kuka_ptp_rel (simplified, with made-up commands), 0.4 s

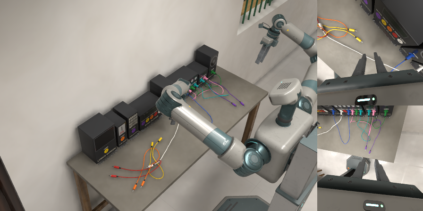R joints 128 81 -92 107 -63 108 -144, 441 -475 313, 10 25 -96, 0 -97 -25, 35. L joints 119 17 -126 100 -74 67 -52, 618 104 101, 11 14 -98, 82 -57 1, 30. Torso joints 627. Base. Camera -281 1228 1580, 48 -54 -69, -73 -68 2

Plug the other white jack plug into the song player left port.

R: PTP_REL {A1 -0.08, A2 0.10, A3 -0.05, A4 0.00, A5 -0.07, A6 -0.07, A7 -0.13}
L: PTP_REL {A1 0.72, A2 12.67, A3 -0.60, A4 8.49, A5 -1.70, A6 1.21, A7 17.71}
L: GRIP(34.7)
